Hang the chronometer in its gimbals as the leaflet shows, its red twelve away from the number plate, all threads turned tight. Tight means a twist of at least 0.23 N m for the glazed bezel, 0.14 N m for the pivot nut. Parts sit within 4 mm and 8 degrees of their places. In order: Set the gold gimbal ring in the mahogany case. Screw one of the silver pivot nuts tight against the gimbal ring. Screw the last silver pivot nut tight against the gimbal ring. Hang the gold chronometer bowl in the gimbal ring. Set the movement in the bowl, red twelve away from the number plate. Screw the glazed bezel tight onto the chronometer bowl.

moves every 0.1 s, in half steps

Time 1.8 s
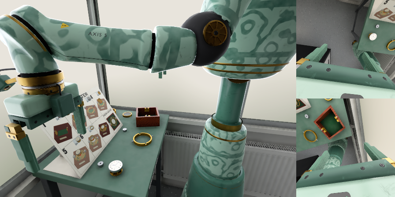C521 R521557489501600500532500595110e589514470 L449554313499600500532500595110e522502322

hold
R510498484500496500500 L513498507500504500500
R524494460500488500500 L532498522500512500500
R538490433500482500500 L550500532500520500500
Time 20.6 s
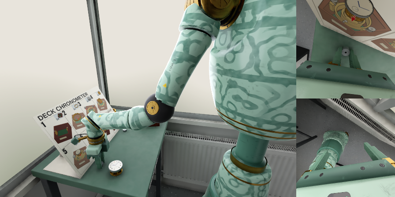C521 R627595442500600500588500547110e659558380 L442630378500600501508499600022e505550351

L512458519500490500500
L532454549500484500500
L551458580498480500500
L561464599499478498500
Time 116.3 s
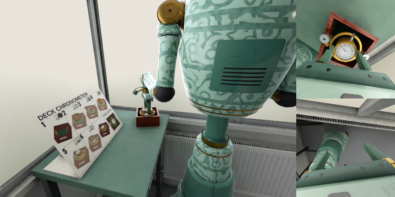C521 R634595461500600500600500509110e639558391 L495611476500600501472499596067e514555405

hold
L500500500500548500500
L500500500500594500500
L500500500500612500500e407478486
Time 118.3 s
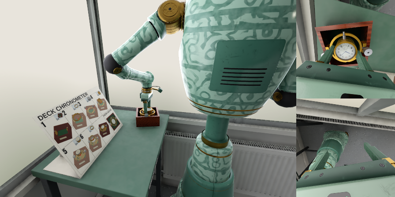C521 R634595461500600500600500509110e639558391 L495611476500600500462500407067e458526421

L500498500500614500500e481474528
L500498500500614500500
L500498500500612500500
L500498500500612500500
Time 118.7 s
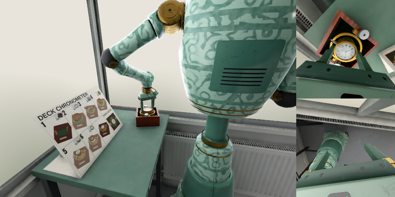C521 R634595461500600500600500509110e639558391 L495611476500600501406500467067e454520428

L500498500500604500500e493482521
L500498500500568500500
hold
hold
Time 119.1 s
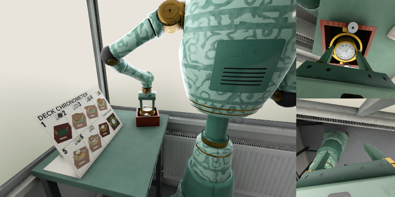C521 R634595461500600500600500509110e639558391 L495611476500600501400500507067e453518431

hold
L500500500500450500511
L500500500500400500500
L500500500502382500500e513524470
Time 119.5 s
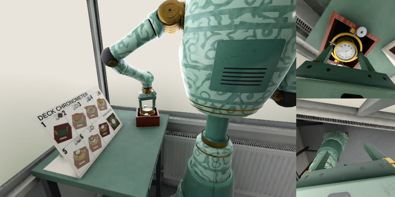C521 R634595461500600500600500509110e639558391 L495611476500600501408500461078e454519429

L500498500502382500500
L500498498500380500500e516528467
L500498500500382500500
L500500500500380500500e525534465
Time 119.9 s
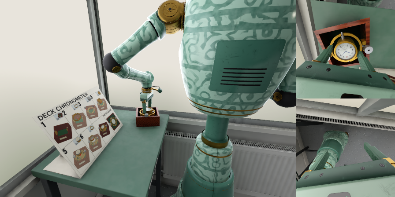C521 R634595461500600500600500509110e639558391 L495611476500600501472501404078e457524422

L500500500500380500500
L500500498500380500500
L500500500500380500500e537538466
L500500500500380500500
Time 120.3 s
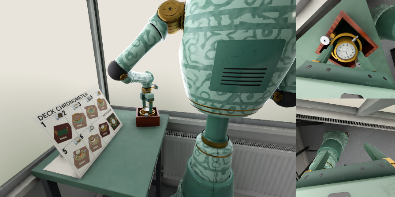C521 R634595461500600500600500509110e639558391 L495611476501600501558501419078e464532414

L500500498500382500500
L500500498500382502500e551538469
L500500500500380502500
L502500500500380500500
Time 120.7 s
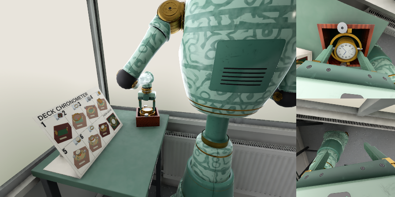C521 R634595461500600500600500509110e639558391 L494611476500600501600500494078e474540408

L502500500500382500500e565540476
L500500500500382500500
L500500500500388500500
L500500500500430502500
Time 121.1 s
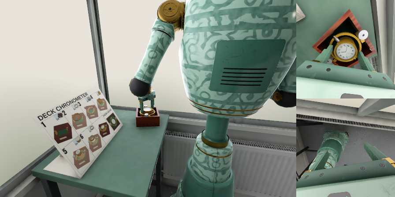C521 R634595461500600500600500509110e639558391 L495611476500600501572499569078e488548404

L500500500500482502478
L500500500502546500500
L500500500500594500500
L500500500500616500500
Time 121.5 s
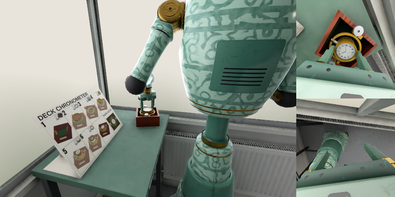C521 R634595461500600500600500509110e639558391 L495611476500600501594500534067e483546404

L500500500500620500500e438464520
L500500500500618502500
L500500500500620502500
L500500500500620500500e449462531
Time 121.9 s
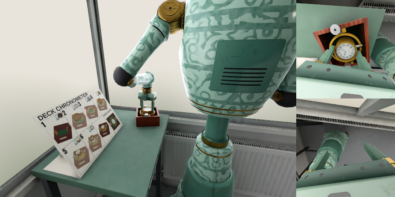C521 R634595461500600500600500509110e639558391 L495611476500600502585501448067e470537409

L500500500498620500500
L500500500500620502500
L500500500500620502500e464466532
L500500502500620500500
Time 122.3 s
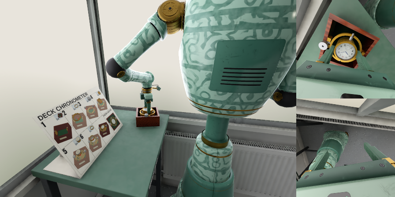C521 R634595461500600500600500509110e639558391 L495611476500600501513501401067e461529417

L500500502500620500500e474468533
L500500502500620500500
L500500502500620502500
L500500502500620502500e483476529
